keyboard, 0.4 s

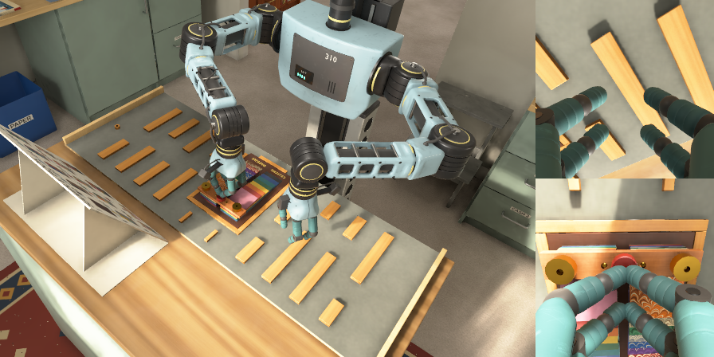R -56 789 733, -5 100 3, -78 -5 62, 0, tips 19 -4 130, 19 7 131, -19 5 131, -19 -5 131. L 112 766 593, 0 100 0, 35 1 -94, 29, tips 18 23 131, 19 -22 131, -19 -22 131, -19 22 131. Base. Camera 862, 5 71 70, 100 -6 0

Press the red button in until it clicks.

R> a22 r43 w37 z39 thumb 0 -31 5 index 0 35 8 middle 0 37 8 ring 0 -37 8 L> x1
